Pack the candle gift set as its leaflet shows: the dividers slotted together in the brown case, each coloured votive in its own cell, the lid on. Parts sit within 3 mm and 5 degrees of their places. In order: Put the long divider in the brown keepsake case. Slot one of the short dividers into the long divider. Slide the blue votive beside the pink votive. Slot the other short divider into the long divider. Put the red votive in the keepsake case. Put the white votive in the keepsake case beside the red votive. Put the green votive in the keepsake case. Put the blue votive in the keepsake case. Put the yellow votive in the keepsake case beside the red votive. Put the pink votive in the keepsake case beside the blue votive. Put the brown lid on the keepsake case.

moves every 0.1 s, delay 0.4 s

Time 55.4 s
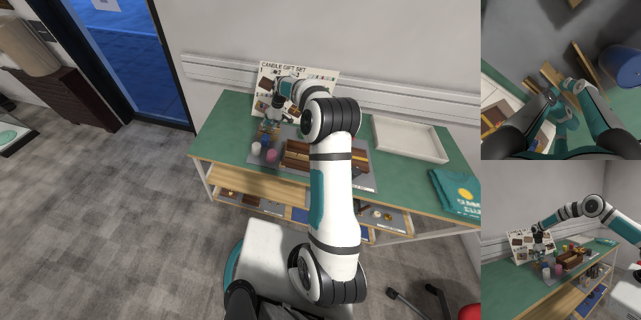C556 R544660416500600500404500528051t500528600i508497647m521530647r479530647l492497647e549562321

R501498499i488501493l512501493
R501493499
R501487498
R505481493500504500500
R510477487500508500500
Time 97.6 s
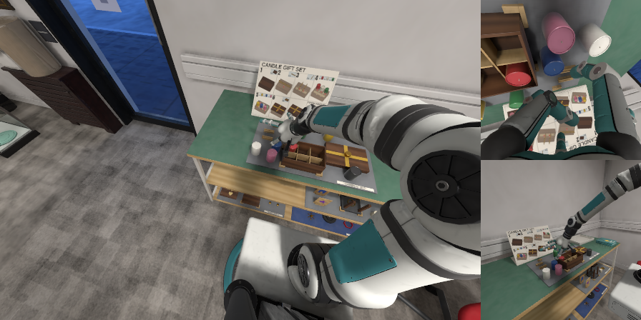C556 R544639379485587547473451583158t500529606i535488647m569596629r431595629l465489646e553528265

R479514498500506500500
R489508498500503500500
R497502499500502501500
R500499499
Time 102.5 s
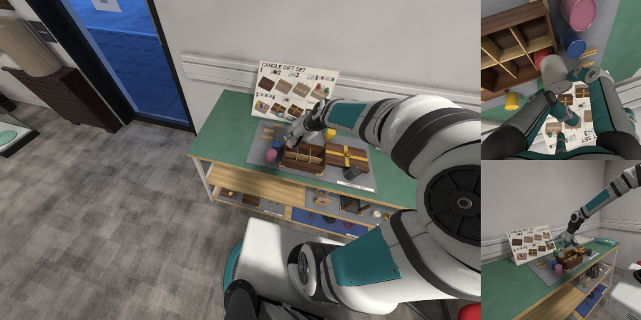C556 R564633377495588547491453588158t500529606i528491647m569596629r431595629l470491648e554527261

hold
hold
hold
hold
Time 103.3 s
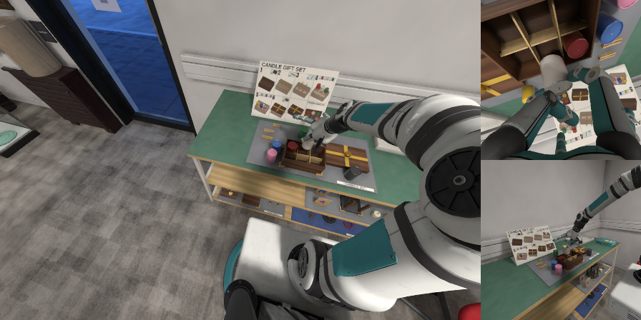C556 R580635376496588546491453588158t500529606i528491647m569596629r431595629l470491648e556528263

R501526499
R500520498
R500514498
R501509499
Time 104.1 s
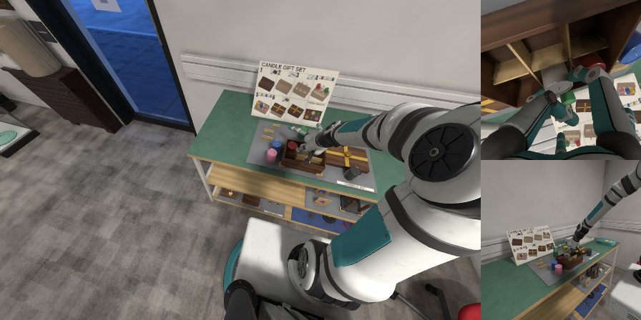C556 R579652376498587550490450586158t500529606i528491647m569596629r431595629l470491648e559530272

Rt500500498i507498500l492497500
Ri506498499l493498499
Ri506498499
Ri508497500l494498500
Ri505498500l498499500
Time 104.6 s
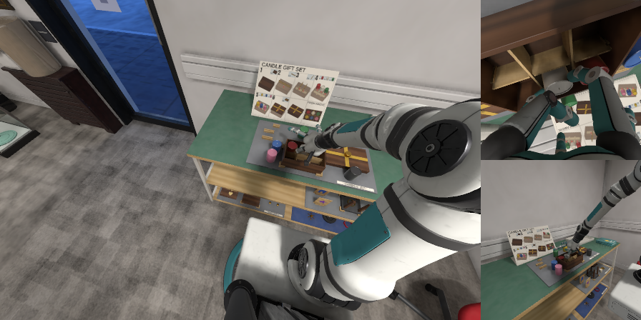C556 R580654376498587550490450586158t500529606i528492647m569596629r431595629l470491648e559530273

Rt500500501i503499501
Rt500500502
Ri499500500
Ri499500500
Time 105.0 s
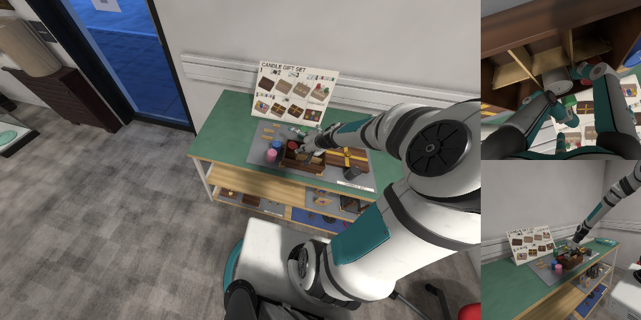C556 R580654376498587550490450586158t500529604i536489646m569596629r431595629l463488647e559530273

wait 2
R500492499
R500486500
R502484507499503501500l501500499
R504486516497507501500
R506490525495511501500
R507493532493514502500
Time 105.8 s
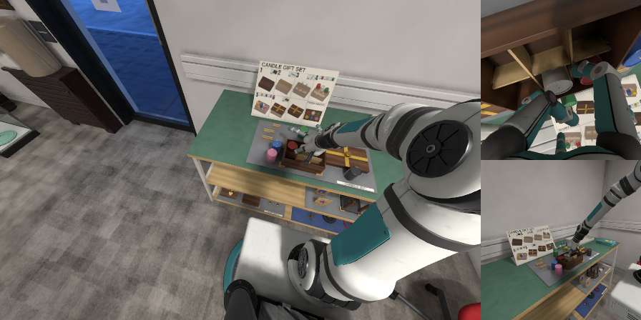C556 R579652376498587550490450586158t500529606i537488647m569595629r431595629l462488647e559530272

R508496536493515502500
R508499537493516502500
R508501536493516502500
R508502534494515502500
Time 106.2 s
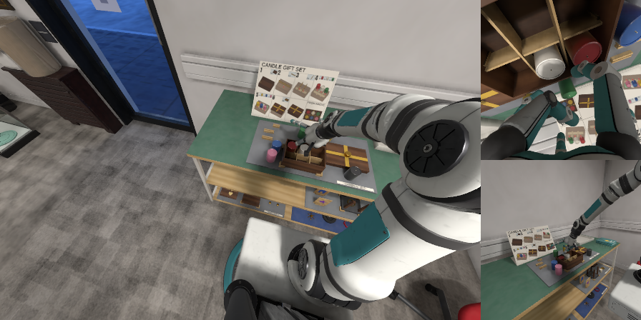C556 R581647381500588547497453588158t500529606i537488647m569596629r431595629l463488646e559530275

R506502527495512501500
R504501519497508501500
R502500509499504501500
hold
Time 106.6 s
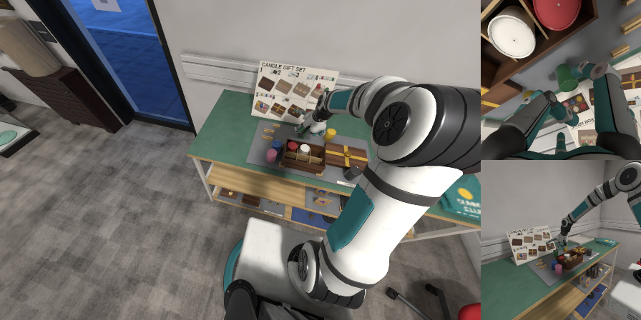C556 R585647398508594534522465591158t500529606i537488647m569596629r431595629l463488646e561537291

R501498499
hold
R501500500
R501506501
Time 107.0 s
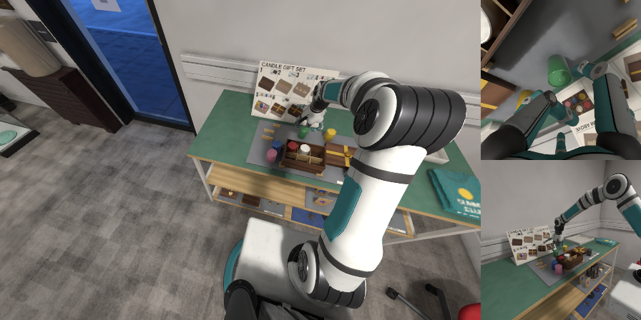C556 R586648407510596527534471589158t500529606i537488647m569596629r431595629l463488646e562543300

R502513503
R503515504
R503512503
R502506501
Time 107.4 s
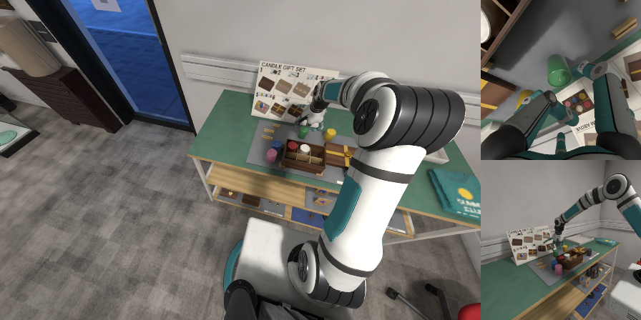C556 R586648408510596527534471589158t500529606i537488647m569596629r431595629l463488646e562543300

hold
hold
Ri492502500l507502501
hold
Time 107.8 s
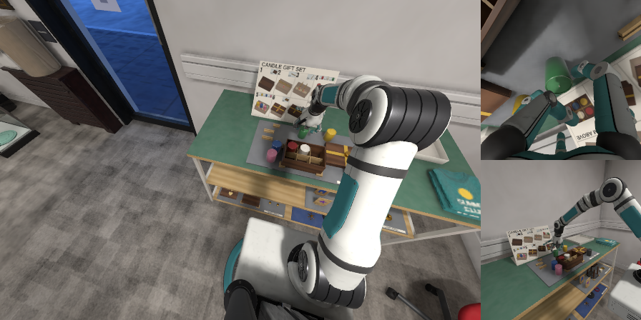C556 R587654409510596527534471589158t500529606i537488647m569596629r431595629l463488646e563545304

Ri492503500l508503500
Ri495502500
Ri495502499l504501499
Ri492502498l506502499
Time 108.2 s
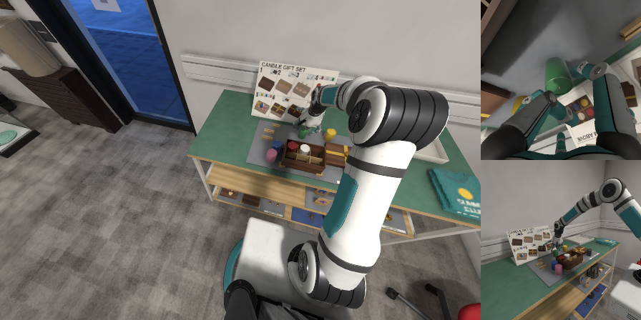C556 R587654410510596528534471589158t500529606i534489647m569596629r431595629l466489647e563546304

Ri490503497l508502498
Ri488503497l510503498
Ri488502496l512502497
Ri487501495l513502496
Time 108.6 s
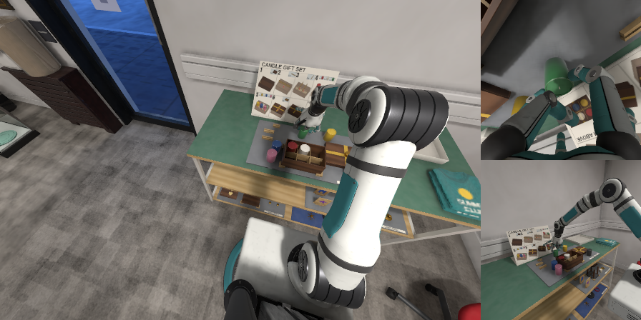C556 R587654410510596528534471589158t500529606i530491647m569596629r431595629l470490647e563546304

Ri488499495l514501495
hold
R500498498500501499500
R501491496500502500500
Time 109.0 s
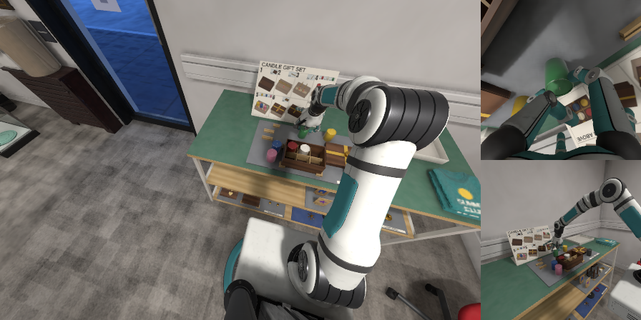C556 R587654410510596528534471589158t500529606i528492648m569596629r431595629l471492648e563546304

R502481493500503500500
R503470486500509500500
R504463479500516500500
R505461472500519500500
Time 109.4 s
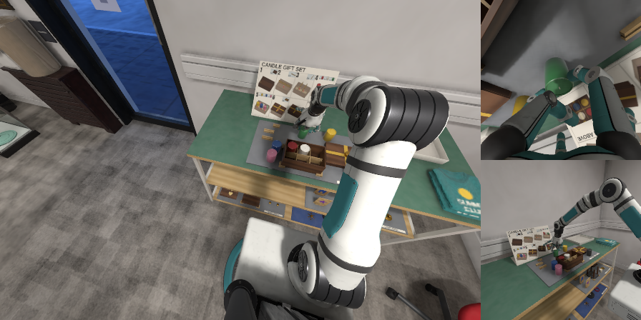C556 R587654409511596527535471589158t500529606i528491647m569596629r431595629l471491648e563546304

R506466467500520500500
R508478461500521500500
R510490455500521500500
R510498453500520500500
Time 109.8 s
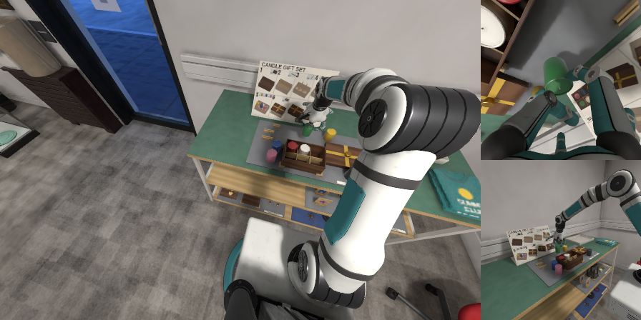C556 R589641402515596525550471582158t500529607i528490647m569596629r431595629l471491648e562540296

R509501456499519500500
R507502466499515500500
R505502477499510500500
R502501488500505500500
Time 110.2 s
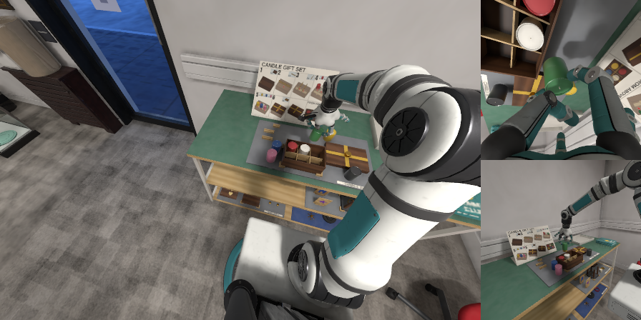C556 R592633385522595520573470562158t500529607i528490647m569596629r431595629l471491648e559533282

R501499495500502500500
hold
hold
R500506499501499498500
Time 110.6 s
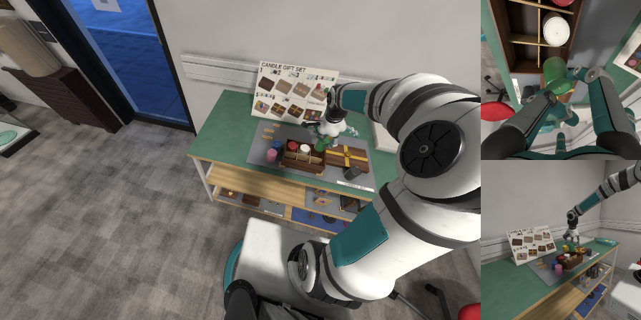C556 R595634372526596515583470546158t500529607i528490647m569596629r431595629l471491648e558530274

R500513499502499496500
R499519499501500496500
R500523499
R500525499
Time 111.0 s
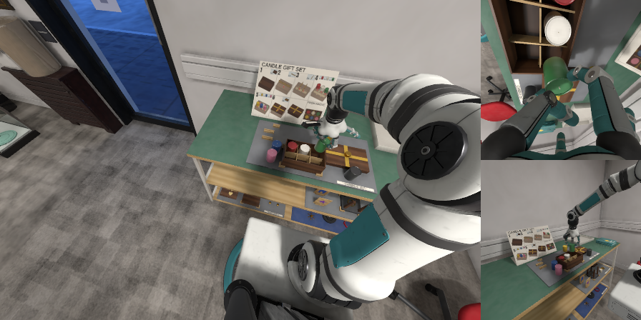C556 R595634371526595515584470546158t500529607i528490647m569596629r431595629l471491648e558530273

R501523498
R500517498
R500511499
R500508499
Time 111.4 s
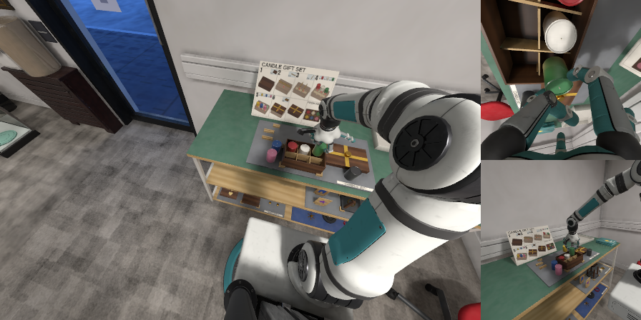C556 R595644371531594516582466546158t500529607i528490647m569596629r431595629l471491648e558531276

R501507499
R501504498
R501500498501500500500
hold
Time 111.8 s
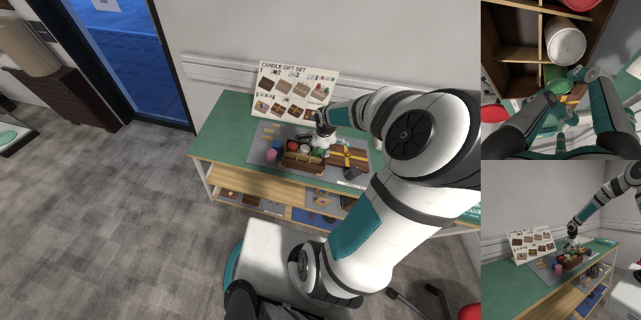C556 R595651371531594516582466546158t500529607i528490647m569596629r431595629l471491648e559532281

hold
Rt500500497i503499500l497499500
Ri505499500l496499500
Ri506498500l494498500
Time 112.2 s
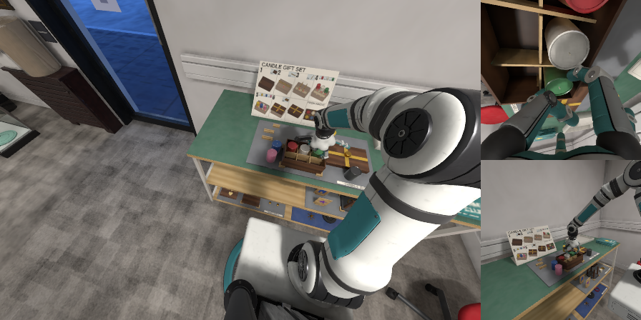C556 R595653371530594516582465545158t500529607i528490647m569596629r431595629l471491648e559533282

Ri504499500
R500500499i499500500l499499500
Rt500500501l501500499
Rt500500502i496501500l503501499
Rt500500502i495501499
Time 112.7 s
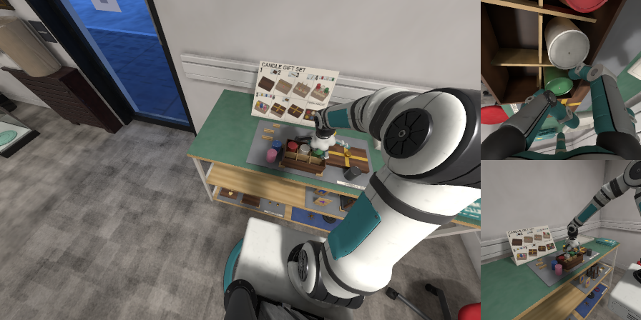C556 R595653371531594516582465545158t500529604i532489647m569596629r431595629l468490648e559533281

Rt500500502i497501500l501500500
Ri500500499
Ri501500500
Ri502500499
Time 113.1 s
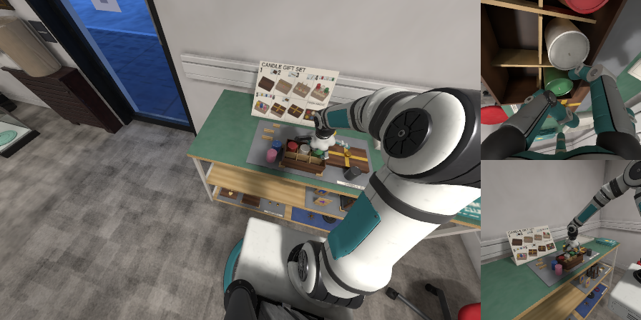C556 R595653371531594516582465545158t500529605i531489647m569596629r431595629l468490647e559533282

R501498499i501500500
R501493499
R499486500l499500500
R491480501502500500500
R480478502504499499500
R467482505506498497500
R457490508507498497500
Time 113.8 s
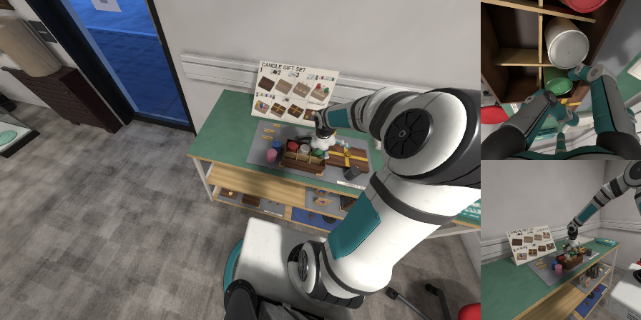C556 R595652371531594516582465545158t500529606i531490647m569596629r431595629l468490647e559532281

R452496509508498497500l500499499
R451499509508498497500
R451499509503498497500
R452500509497498498500
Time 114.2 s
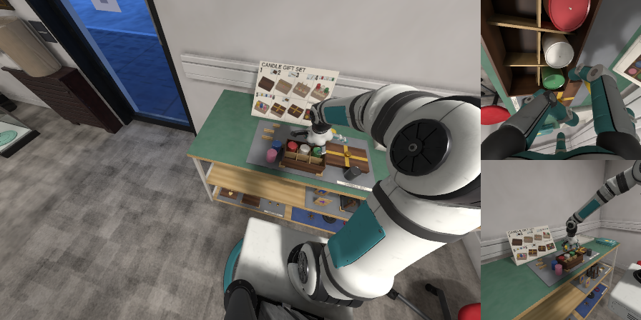C556 R586644373532592522580461545158t500529606i531490647m569596629r431595629l467490647e556530275

R454504510495497499500
R458508509495497499500
R469510506496498499500
R481511503
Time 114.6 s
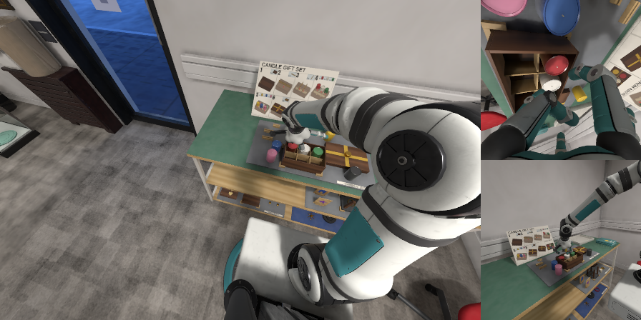C556 R565643378536588531577453543158t500529606i531490647m569596629r431595629l468489646e550530275

R492507501499500500500
hold
hold
hold
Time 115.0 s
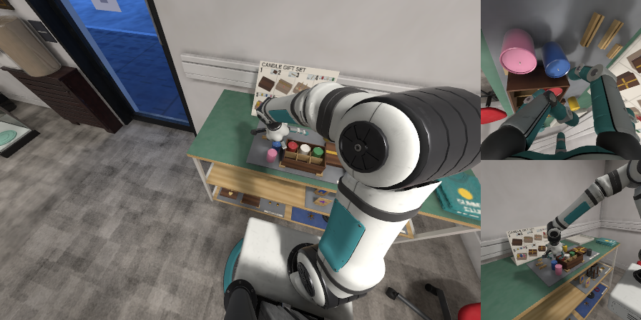C556 R547646382538589526574454549158t500529606i531490647m569596629r431595629l467489646e545533283

Ri506498500l496499500
hold
hold
hold
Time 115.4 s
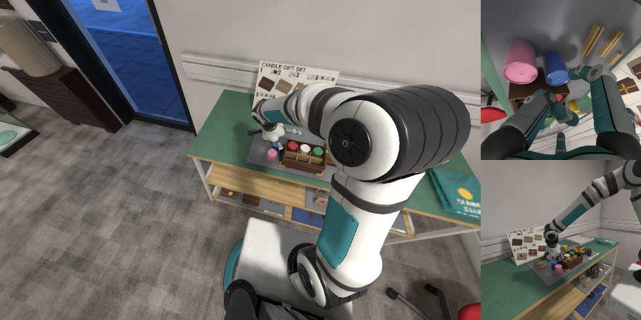C556 R545648382538589525574454549158t500529606i531490647m569596629r431595629l467489646e543534285

hold
hold
hold
hold
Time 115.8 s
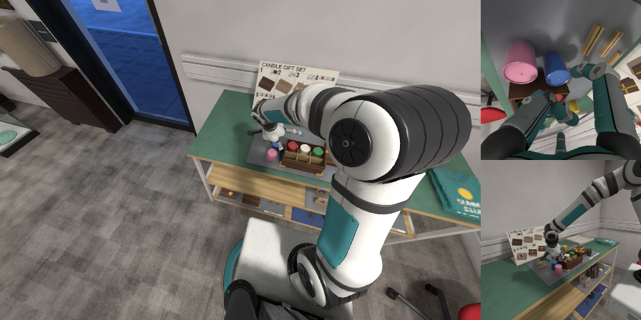C556 R545648382538589525574454549158t500529606i536488647m569596629r431595629l464488646e543534285

hold
R504507501
R507514502
R508514503
R506510502
R503505500
hold
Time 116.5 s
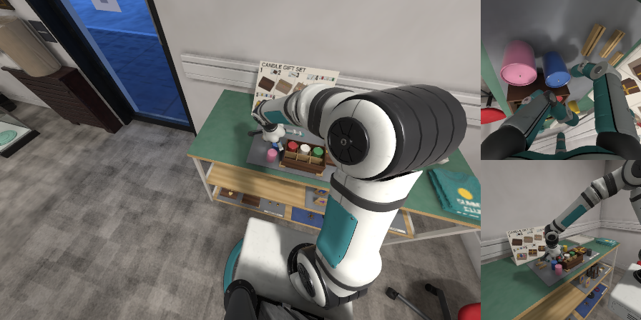C556 R546650383538589525574455549158t500529606i537488647m569596629r431595629l464488646e543535286

hold
hold
Ri492503500l507503501
hold
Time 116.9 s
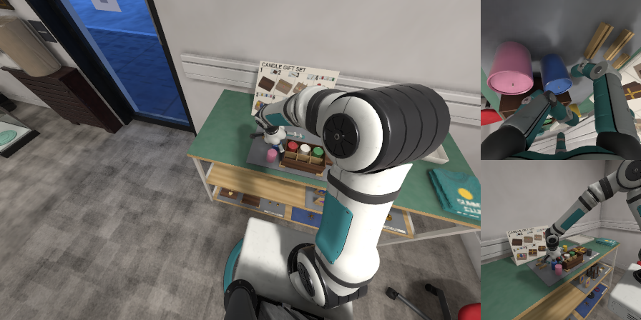C556 R547654384538589525574454549158t500529606i537488647m569596629r431595629l464488646e543536289

Ri492503500l508503500
Ri495502500
Ri493502499l505501499
Ri490503498l508502498
Ri488503496l510502497
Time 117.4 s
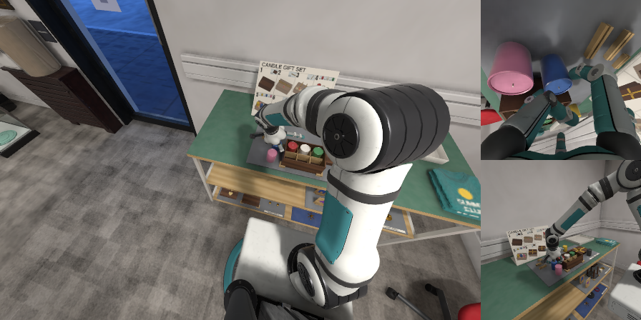C556 R547654384538589525574454549158t500529606i531490647m569596629r431595629l469490647e543536289

Ri486502495l513503496
Rl514502495
Ri486500494l515502494
hold
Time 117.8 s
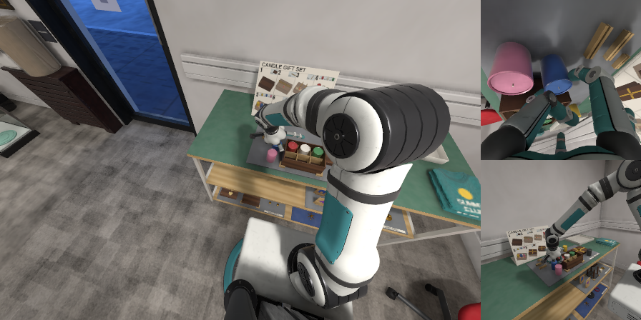C556 R547654384538589525574454549158t500529606i530492648m569596629r431595629l470491648e543536289

hold
R501488499500498501500
R501475499500495501500
R502461498500490500500
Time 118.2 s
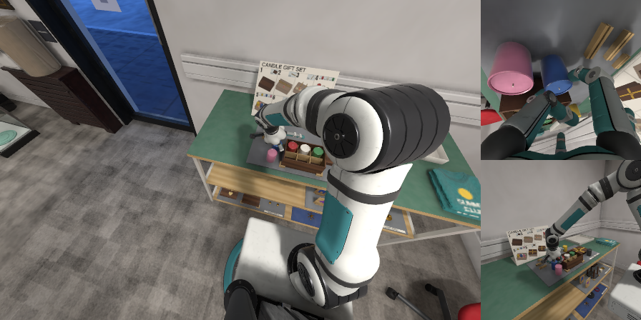C556 R547654384538589525574454549158t500529606i529492648m569596629r431595629l471491648e543536289

R504452496500484500500
R514454488500481500500
R526463479500480500500
R537479472500480500500
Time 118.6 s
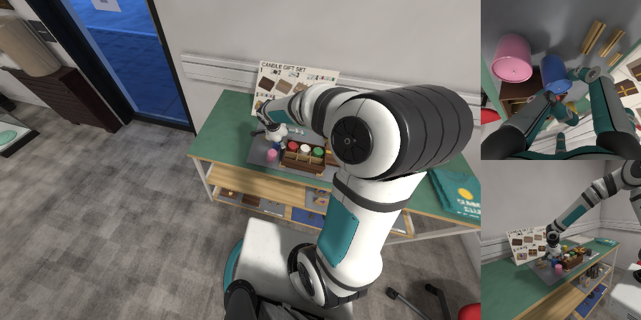C556 R547648384536589527571455554158t500529606i529491647m569595629r431595629l471492647e544535286

R542493468500481500500
R540503469500482500500
R536508471500483500500
R530510476500486499500
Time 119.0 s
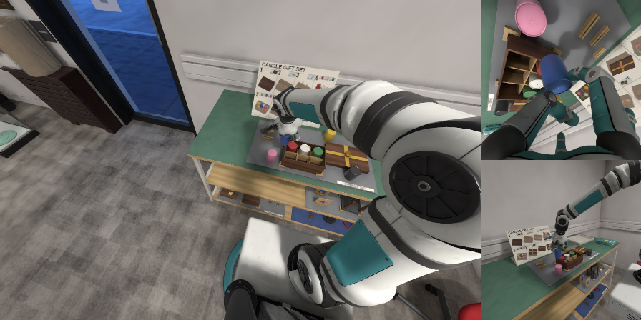C556 R555630378526589537553455572158t500529606i529491647m569595629r431595629l471492647e550528268

R524509482500489499500
R515507489500493499500
hold
hold
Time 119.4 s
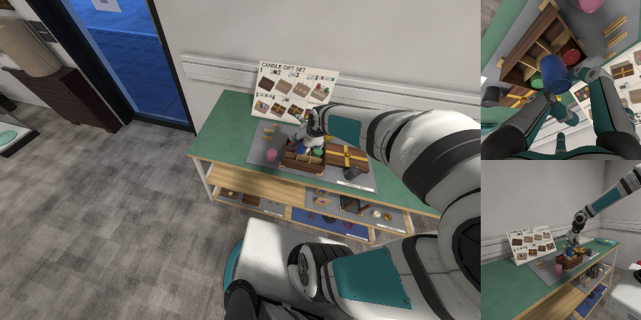C556 R570632367516589542535455582158t500529606i529491647m569595629r431595629l471492647e553527251

hold
R501499499
R501501499
R500510499
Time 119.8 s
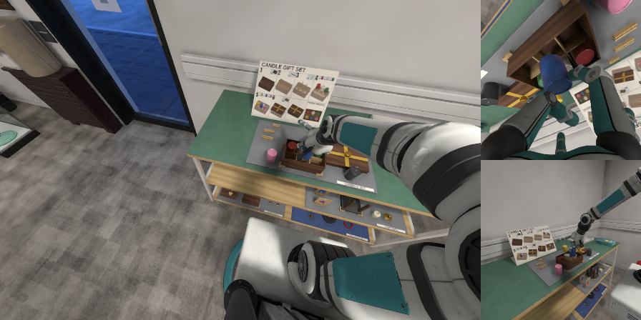C556 R576635362512589544525454585158t500529606i529491647m569595629r431595629l471492647e552527248

R499520499
R499527499501499500500
R500529498
R501525498
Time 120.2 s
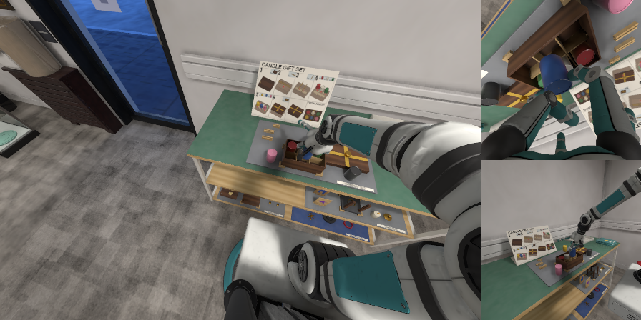C556 R576636362513589544525454585158t500529606i529491647m569595629r431595629l471492647e552527249

R501519499
R500513499
R500509499
R500504499
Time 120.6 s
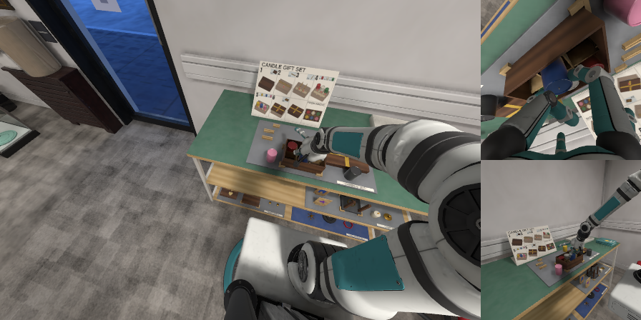C556 R576648362512589545524454585158t500529606i529491647m569595629r431595629l471492647e554527256

hold
hold
Rt500500499i502499500l498499500
Ri508497500r504494505l492497500
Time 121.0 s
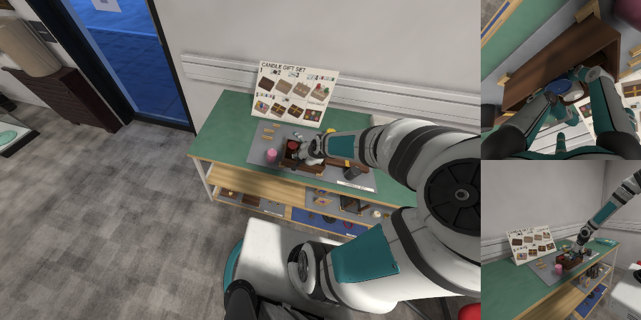C556 R576654362512589545524454585158t500529606i529491647m569595629r431595629l471492647e555527261

Ri507498499r508489510l493498499
Ri507498499r508489510l493498499
R501500499r508488509l496498500
Ri501499500r509488508l499499500
Rt500500501r509488507
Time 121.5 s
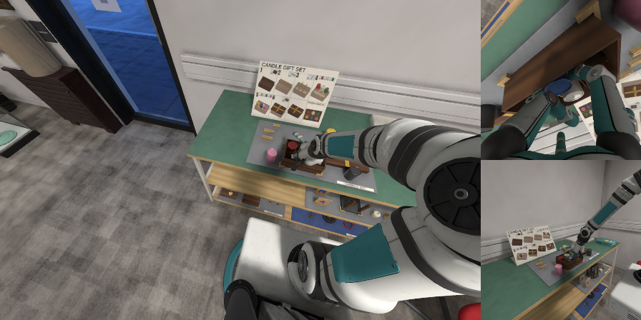C556 R576654362512589545524454585158t500529606i533489647m569595629r433593632l467490647e555527261

Rr509488506
Rt500499500r509487506
Rt500499496r509487505l501499500
Rt500499494r509487504
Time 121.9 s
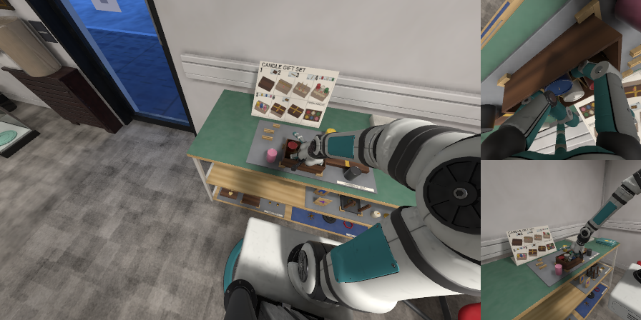C556 R576654362512589545524454585146t500529605i537488646m569595629r443578643l462489647e555527262

Rt500500496r510487503
Rt500500497r509488502
R501498499r507490501
R501492499r505492500
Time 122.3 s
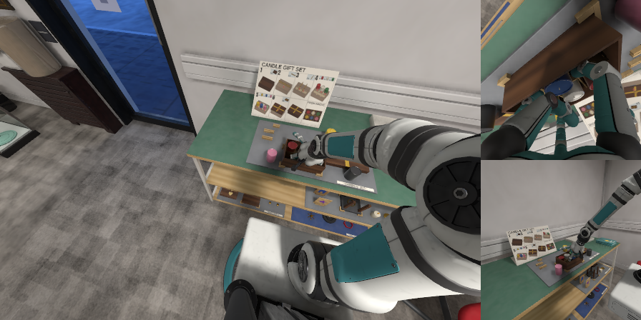C556 R576654362512589545524454585134t500528604i537488647m569595629r453564650l463488647e555527262

R502486501500501501500r504494499
R509483507500507502500r504495499
R518482516500514504500t500500499r504496499
R527484524500522507500r503496499
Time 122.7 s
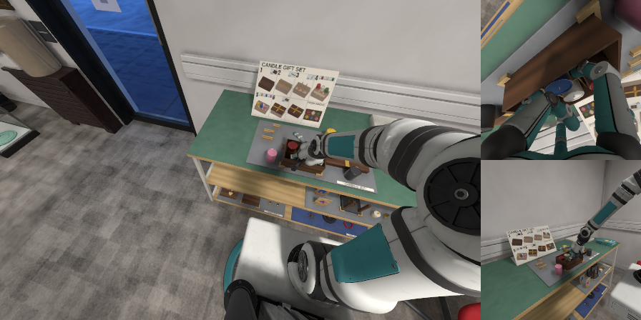C556 R576653361512589545524454585123t500528600i537488647m569595629r463551652l463488647e555527261

R534487531500529509500r503496498
R537491534499531510500r503496498
R537494534499531510500t500500501r503496498
R536497533497531510500r503496498
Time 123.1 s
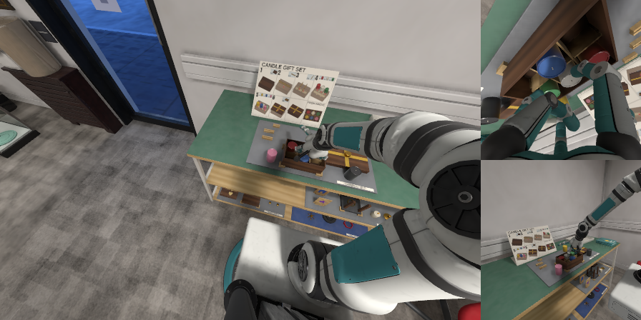C556 R581646367515589543539455581118t500528599i537488647m569595629r468545651l463488647e555527261

R536499532494530511500r503496498
R536501532492529512500t500500499
R535504532491528512500
R532507529491526511500
